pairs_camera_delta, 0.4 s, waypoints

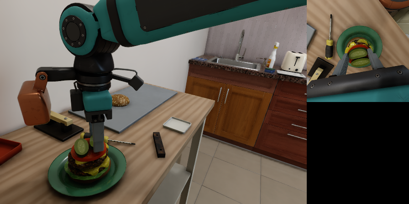R -128 80 415, -9 92 39, 41 39 -83, 51. Camera 331, 9 -92 -39

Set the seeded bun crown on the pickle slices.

position x=-1 y=+4 z=+2 rotation rx=+0.0 ry=+0.0 rz=+0.1 grip=+17
